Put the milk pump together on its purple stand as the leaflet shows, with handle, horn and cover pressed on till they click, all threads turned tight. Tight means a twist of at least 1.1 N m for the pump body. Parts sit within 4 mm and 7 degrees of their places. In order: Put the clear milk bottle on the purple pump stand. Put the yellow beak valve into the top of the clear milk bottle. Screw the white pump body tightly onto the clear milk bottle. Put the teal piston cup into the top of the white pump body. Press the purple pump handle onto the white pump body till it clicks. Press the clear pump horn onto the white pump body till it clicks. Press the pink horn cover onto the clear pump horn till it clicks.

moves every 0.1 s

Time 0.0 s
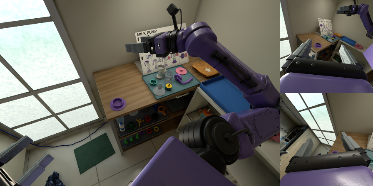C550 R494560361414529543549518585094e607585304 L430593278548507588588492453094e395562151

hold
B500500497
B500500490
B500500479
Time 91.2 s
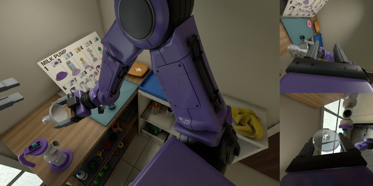C550 R421606309411535471538519409079e506515303 L411570311545531584541409512051e385587188

R509534488466489465500 L504539473481528533511
R508531490472490471500 L503540471479531537500
R506523493481493478500 L501538470478533539514
R504514495489496487500 L501535471477533540500
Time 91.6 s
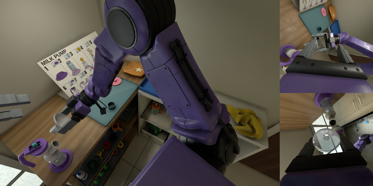C550 R423616306430549448546477415079e500520305 L413582303550563560573432511076e384578192

L499534471477533540509
L498534470477532540500
R501500499499500500500 L496534470478532539500
L495535469478531538500
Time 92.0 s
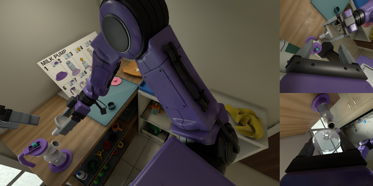C550 R423617306433551445546471416079e498521305 L412593294532591526595469494085e385564199

L495531472480528534500
R500500500 L495526477484523528500
L497518484489516520500
L498510490493509512500
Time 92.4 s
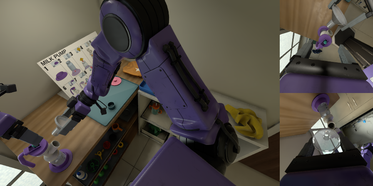C550 R423617305433550445546470416079e498521305 L411601286505600503596496472085e388555203

hold
L499501498
hold
hold
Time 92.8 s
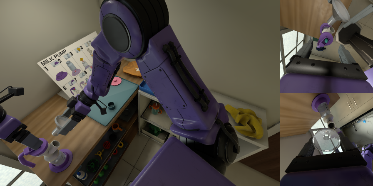C550 R423617306433550445546470416079e498521305 L411603285500600500595500468085e389554204

hold
hold
L500512500500500500493
L500525500501500500491
L500536500
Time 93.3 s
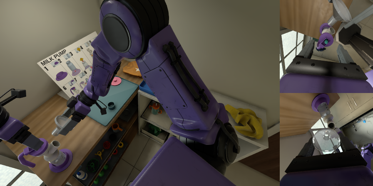C550 R423617306433550445546470416079e498521305 L411606285500600500595500468076e389555205

L500539500
L500535500
L500529500
L501519500500501500500
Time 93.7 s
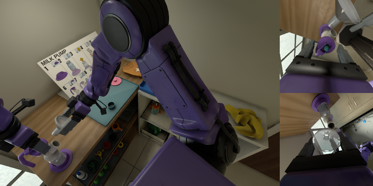C550 R423617306433550445546470416079e498521305 L411617285500600500595500468076e387560204

hold
hold
L500501500500500500470
hold
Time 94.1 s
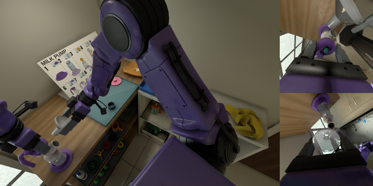C550 R423617306433550445546470416079e498521305 L411619285500600500595500468058e387561205

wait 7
L500501500
L500502500
L500503500
hold
hold
R507503493500499499500
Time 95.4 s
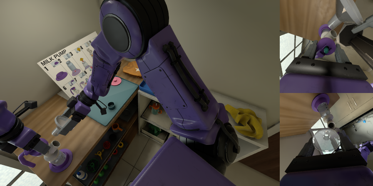C550 R423617306433550445546470416079e498521306 L411619285500600500595500468058e387562205

R513506485
R513509480500499498500
R508510480
R499511482
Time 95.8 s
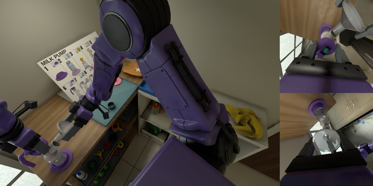C550 R427620300434551445547470417079e498520304 L411619286500600500595500468058e387562205

R492512485
R488512487
R488510490
R491507493
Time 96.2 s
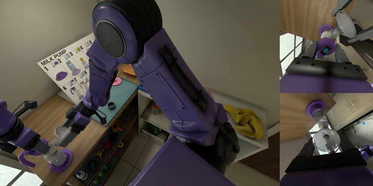C550 R424623296435551445547470417079e496522303 L411619285500600500595500468058e387561205

hold
hold
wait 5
R499500501
hold
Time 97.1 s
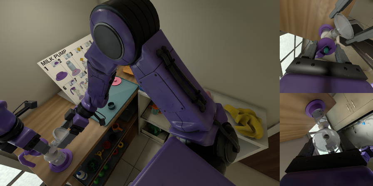C550 R423624296435551445547470417079e495523303 L411619285500600500595500468058e387562205

hold
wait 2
R498502498
R495504496
R493505494
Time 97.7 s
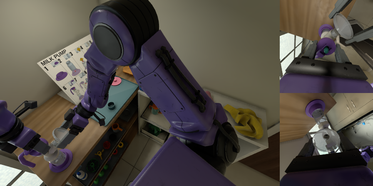C550 R423624295435551445547470417079e494523303 L411619285500600500595500468058e387562205

R492506494
R490507492
R488508491
R488508491
